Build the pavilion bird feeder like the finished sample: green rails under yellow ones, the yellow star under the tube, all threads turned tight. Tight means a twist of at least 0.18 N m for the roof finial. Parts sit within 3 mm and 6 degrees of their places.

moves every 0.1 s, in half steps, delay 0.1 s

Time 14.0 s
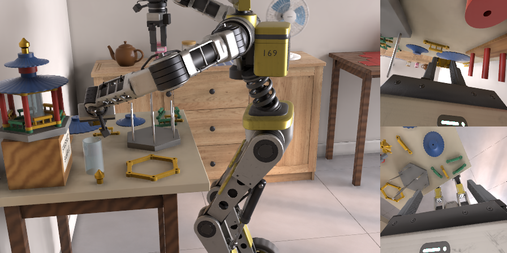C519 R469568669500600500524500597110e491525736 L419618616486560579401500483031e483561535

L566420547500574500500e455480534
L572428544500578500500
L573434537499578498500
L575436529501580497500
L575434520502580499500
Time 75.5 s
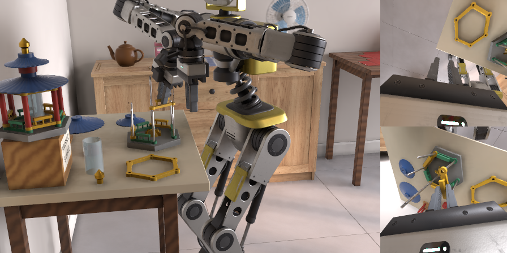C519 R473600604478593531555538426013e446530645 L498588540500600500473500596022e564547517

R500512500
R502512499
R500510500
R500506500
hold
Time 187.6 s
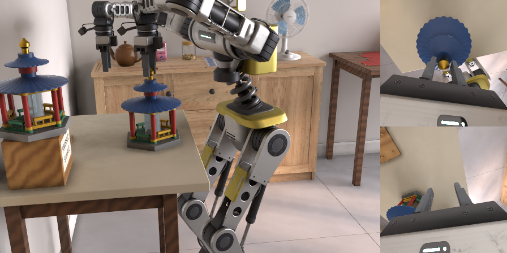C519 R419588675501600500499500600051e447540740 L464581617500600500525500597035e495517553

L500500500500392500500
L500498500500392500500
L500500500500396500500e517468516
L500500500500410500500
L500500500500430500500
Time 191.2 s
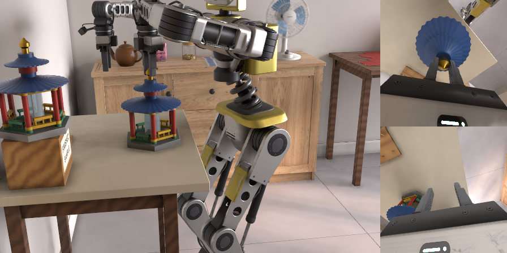C519 R419588674500600500499500600051e447540740 L464581617500600500548500412025e489534550

L498500501500612500500
L498500501500610500500e494520501
L498500501500608500500
L498500501500592500500
L498500501500574500500e498506501
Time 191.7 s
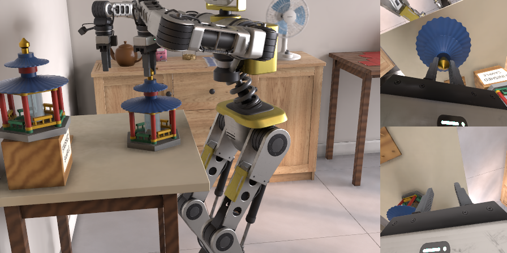C519 R419588674500600500499500600051e447540740 L464581617500600500450500413025e487539550

L498500501500552500500
L498500501500534500500
L498500501500518500500
hold
hold
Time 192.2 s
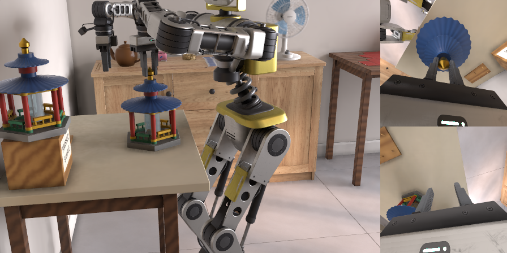C519 R419588674500600500499500600051e447540740 L464581617500600500418500443025e487541550

L498500501500498500510
hold
hold
hold
L500500500500494500500
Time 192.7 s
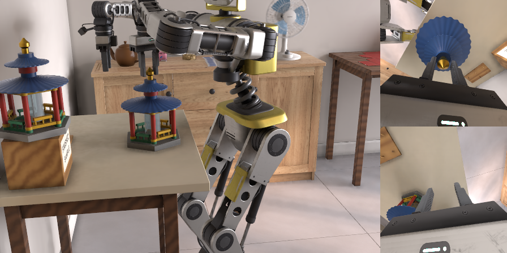C519 R419588675501600500499500600051e447540740 L463581617500600500418500443035e487541550

L500500500500464500500
L500500500500430500500
L500500500500406500500
L500500500500396500500e505482497
L500500500500392500500
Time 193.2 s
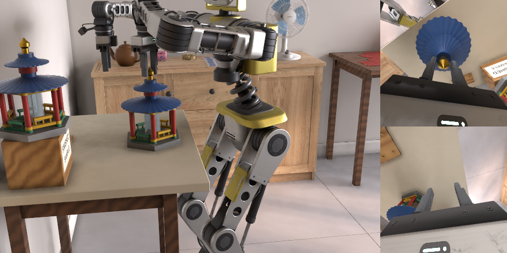C519 R419588674500600500499500600051e447540740 L464581617500600500451500413035e487539550

L502500499500392500500e508476498
L500500500500392500500
L500500500500390500500
L501500502500390500500e507476501
L500500500500392500500
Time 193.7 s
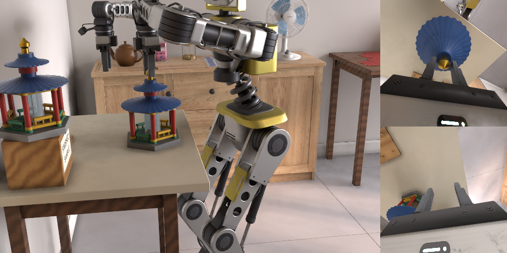C519 R419588675501600500499500600051e447540740 L464581617500600500548500412035e489534550

L500498500500392500500
L500500500500392500500e508474503
L500500500500390500500
L500500500500390500500
L500500500500392500500e511472504
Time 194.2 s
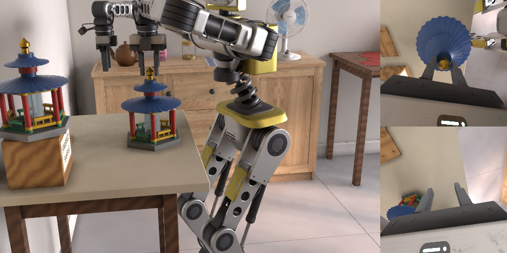C519 R419588674500600500499500600051e447540740 L464581617500600500600500495035e491527551

L500500500500392500500
L500500500500392500500e513470507
L500500500500392500500
L500500500500390500500
L500500500500390500500e513468512
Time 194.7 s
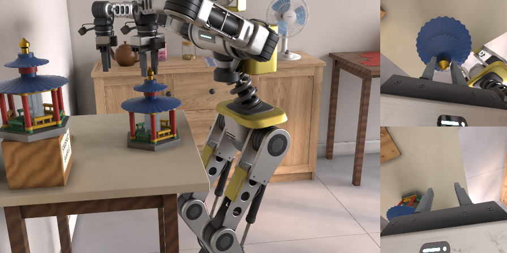C519 R419588675501600500499500600051e447540740 L464581617500600500557500582035e494519552

L500500500500392500500
L500498500500392500500e516466514
L500500500500392500500
L500500500501394502500
L500500500501408502500e514470515
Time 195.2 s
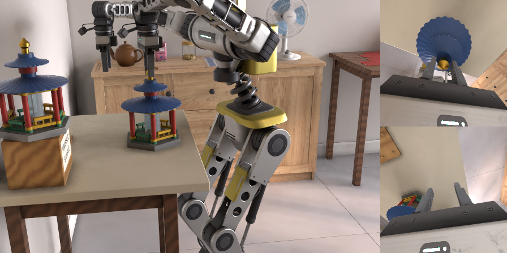C519 R419588675501600500499500600051e447540740 L464581617500600500460501592035e497511556

L500500500500428500500
L500500500500454500500
L500500500500476500500
L502500499500490500500
hold
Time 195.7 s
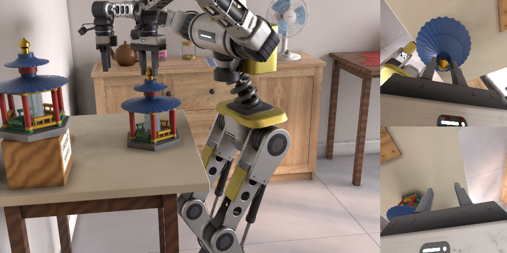C519 R419588674500600500499500600051e447540740 L464581617500600500416500555035e500506559

hold
L498500501500500500480
hold
L500500500
hold
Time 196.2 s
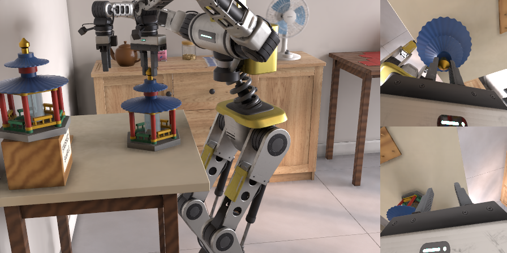C519 R419588674500600500499500600051e447540740 L464581617500600500415500553025e500506559

L498500501500506500500
L498500501500528500500
L498500501500556500500e493516490
L498500501500582500500
L498500501500600500500e485530483
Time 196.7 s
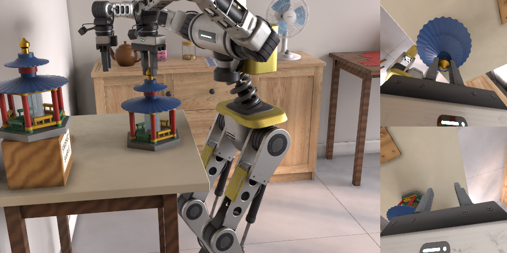C519 R419588674500600500499500600051e447540740 L464581617500600500428500570025e499507558

L498500501500608500500
L498500501500610500500
L498500501500612500500e486532487
L498500501500612500500
L498500501500610500500
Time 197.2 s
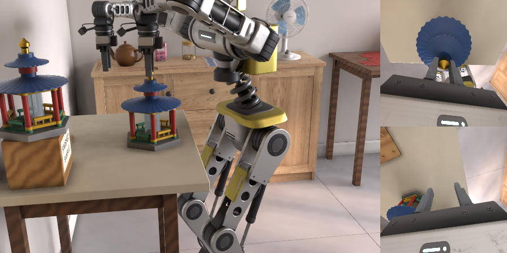C519 R419588674500600500499500600051e447540740 L464582617499600500518500598025e495516553

L498500501500610500500e487528493
L498500501499610498500
L498500501500610500500
L498500501500610500500e490528494
L498500501500610500500
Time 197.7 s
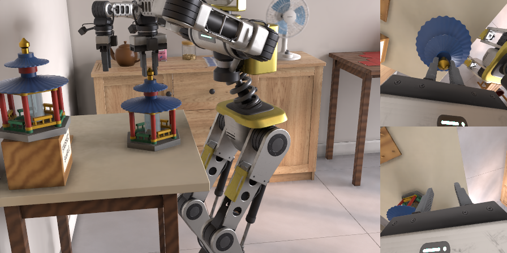C519 R419588674500600500499500600051e447540740 L464582617500600500594500535025e492525551

L498500501500610500500
L498500501500610500500e492522497
L498500501500610500500
L498500501500610500500
L498500501500610500500e493522499
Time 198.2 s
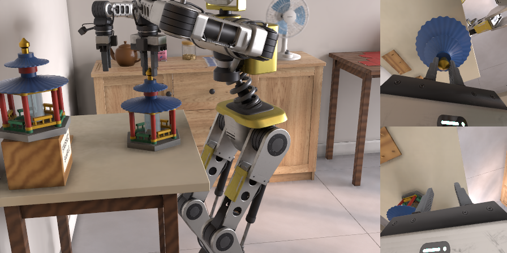C519 R419588674500600500499500600051e447540740 L464582617500600500579500439025e489531550

L498500501500610500500
L498500501500610500500
L498500501500610500500
L498500501500610500500e495516503
L498500501500608500500
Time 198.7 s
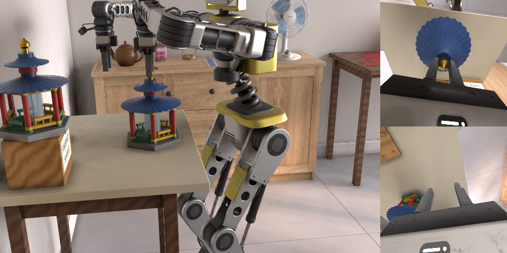C519 R419588674500600500499500600051e447540740 L464582617500600500489500401025e487538550

L498500501500592500500
L498500501500572500500
L498500501500552500500
L498500501500534500500
L498500501500518500500
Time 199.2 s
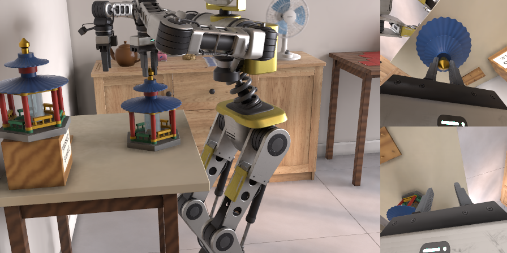C519 R419588674500600500499500600051e447540740 L464582617500600500423500436025e486542550

hold
hold
L498500501500500500510
hold
hold
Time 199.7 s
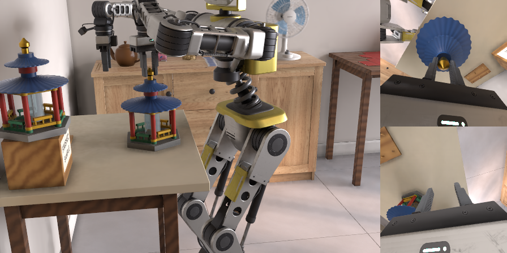C519 R419588674500600500499500600051e447540740 L464582617500600500418500443035e486542550

hold
L500500500500494500500
L500500500500464500500e504488498
L500500500500430500500
L500500500500408500500
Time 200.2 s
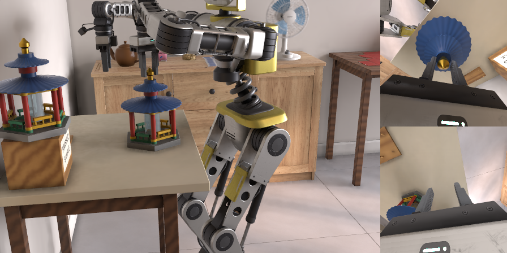C519 R419588675501600500499500600051e447540740 L463582617500600500430500429035e486541550

L500500500500398500500
L500500500500394500500e506478499
L500500500500394500500
L500500500500394500500
L500500500500394500500e507474501
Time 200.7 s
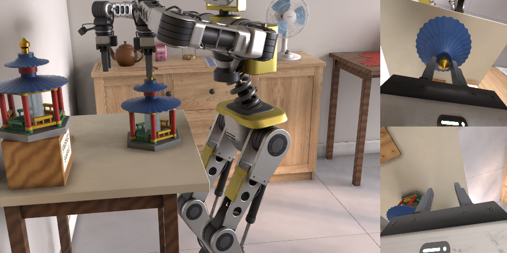C519 R419588675501600500499500600051e447540740 L464582617500600500518500402035e488536550

L500500500500394500500
L502498499500392500500
L500500500500392500500
L500500500500394500500e508474503
L500500500500394500500
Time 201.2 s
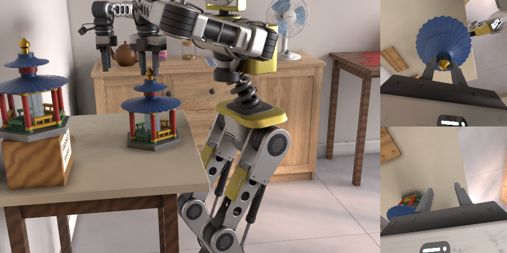C519 R419588674500600500499500600051e447540740 L464582617500600500593500462035e490531550

L500500500500394500500
L500500500500394500500e509474504
L500500500500394500500
L500498500500392500500e512470505
L500500500500392500500
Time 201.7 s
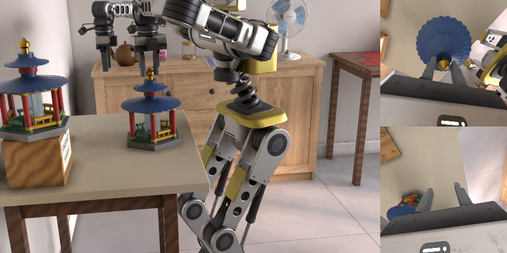C519 R419588675500600500499500600051e447540740 L464582617500600500582500557035e492524551

L500500500500394500500
L500500500500394500500e513470509
L500500500500394500500
L500500500500394500500e515468512
L500500500501394502500
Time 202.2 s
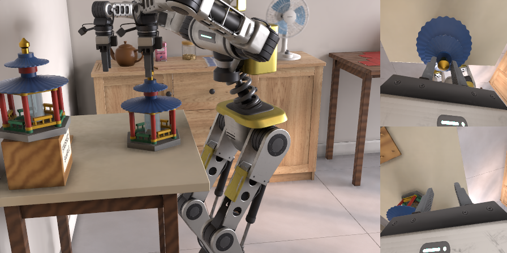C519 R419588675501600500499500600051e447540740 L464582617500600499497501600035e495516554

L500498500501396502500
L500500500500412500500e514472513
L500500500500430500500
L500500500500454500500
L500500500500476500500
